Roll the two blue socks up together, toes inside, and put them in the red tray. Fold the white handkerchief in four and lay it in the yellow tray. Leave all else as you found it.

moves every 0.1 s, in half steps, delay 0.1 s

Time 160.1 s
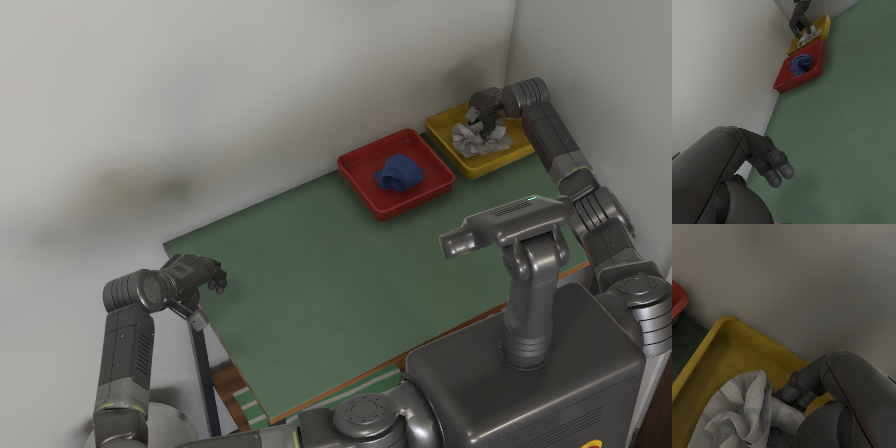C549 R577890651498600506462494592005t516538624i524558625m506559625r490541562l479540556e616850554 L447863521510598518452521415044t515483624i524424625m506424625r490460566l479461560e434824417

R502500501494500498500t499481501i500516500m501516500r500500502
R500498500494500498500t500479500i500518500m500518500r500500502l500500502
Rt500481500r500500502
R502500501t500487500
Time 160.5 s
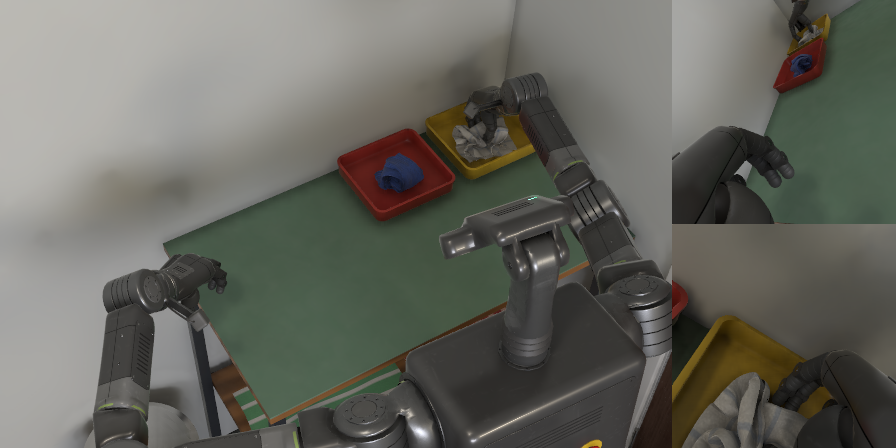C549 R577890651499600502462498593040t515520624i524575625m506576625r490541565l479540558e614847555 L447863521510598518452521415044t515483624i524424625m506424625r490460566l479461560e434824417

Rt500491500l500499501
hold
Rt500498500
R502498501
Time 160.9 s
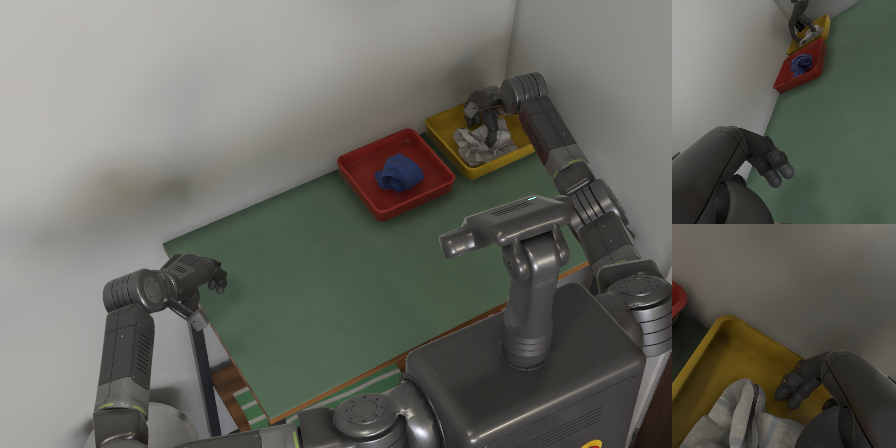C549 R577890652499600502462498593053t515510624i524578625m506579625r490541566l478539560e614846556 L447863521510598518452521415044t515483624i524424625m506424625r490460566l479461560e434824417

Rt500501500
R500498500500500500500t500502500
Rt500503500
Rt500504500
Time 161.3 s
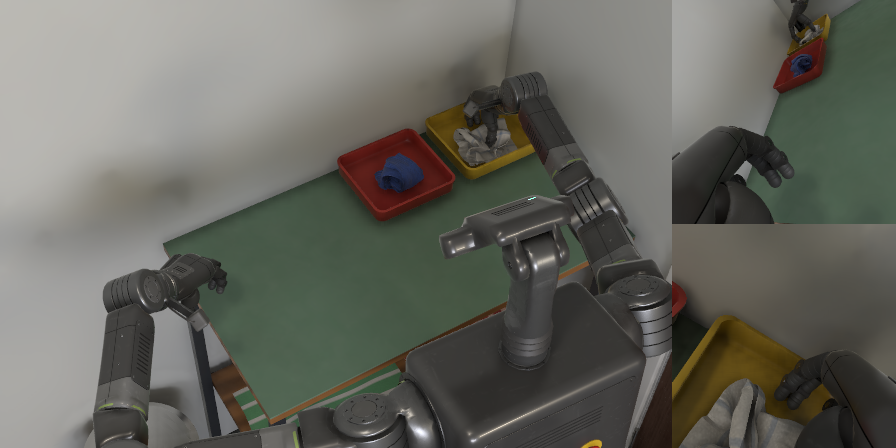C549 R577890652499600501462498593053t515511624i524578625m506579625r490541566l478539560e613846556 L447863521510598518452521415044t515483624i524424625m506424625r490460566l479461560e434824417

R502498501t500504500
Rt500504500
hold
hold
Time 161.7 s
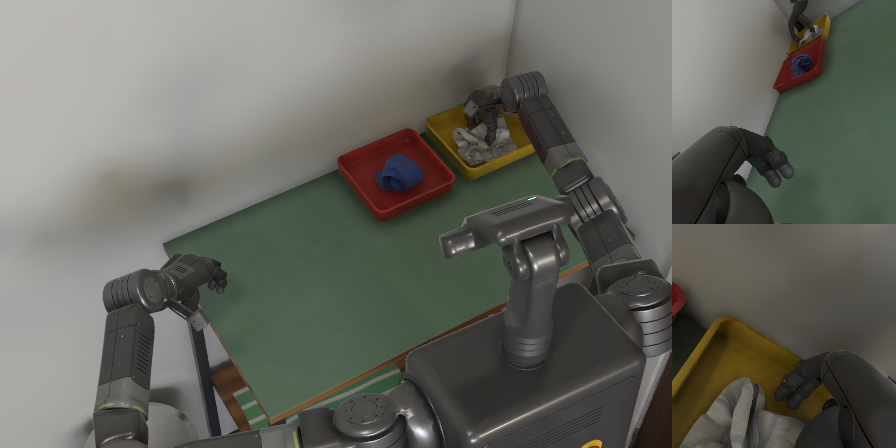C549 R577890652499600501462498593049t515515624i524578625m506579625r490541566l478539560e613845556 L447863522510598518452521415044t515483624i524424625m506424625r490460566l479461560e434824417

Rt500502500
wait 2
Rt500505500i500495500m500495500
R503500497498500499500
R504500495i500495500m500495500
Rt500504500i500495500m500495500
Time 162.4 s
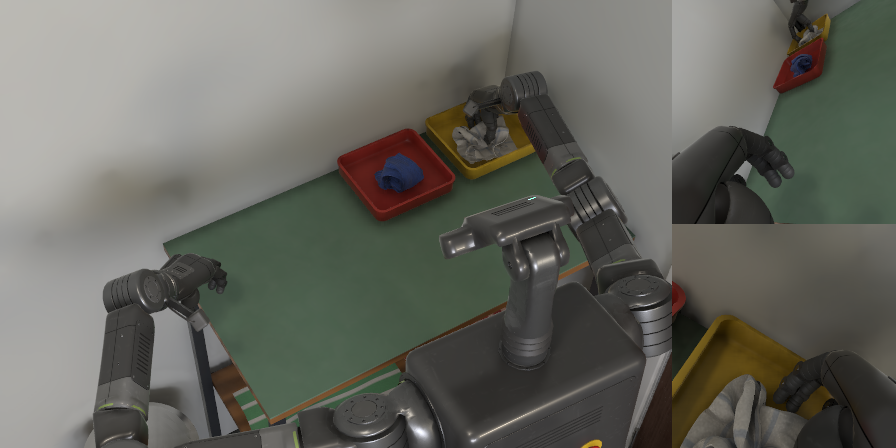C549 R577890652499600501462499593040t515520624i524574625m506574625r490541566l478539560e613845556 L447863521510598518452521415044t515483624i524424625m506424625r490460566l479461560e434824417

R504500495i500495500m500495500
Rt500504500i500495500m500495500
R503500497t500504500i500495500m500495500
R503500497t500504500i500495500m500495500
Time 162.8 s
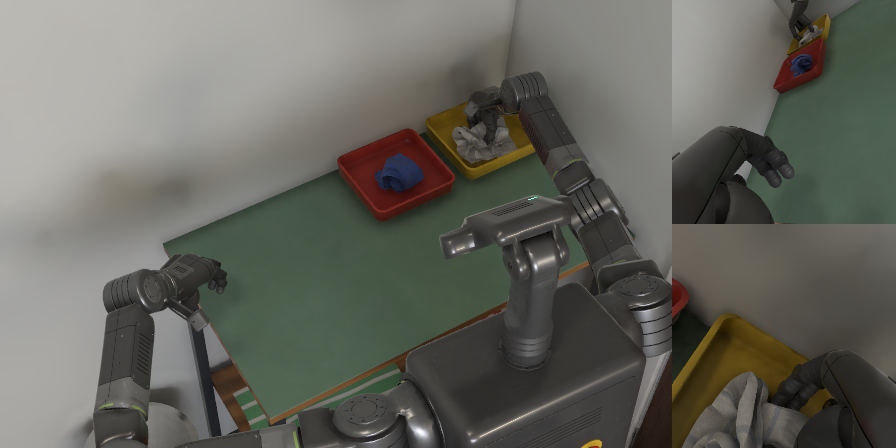C549 R577890651500600500462499593030t515523624i524568625m506568625r490541566l478539560e614846556 L447863521510598518452521415044t515483624i524424625m506424625r490460566l479461560e434824417

R503500497t500504500i500495500m500495500
R503500497t500504500i500495500m500495500
R503500497t500505500i500495500m500495500
R504500495t500505500i500495500m500495500
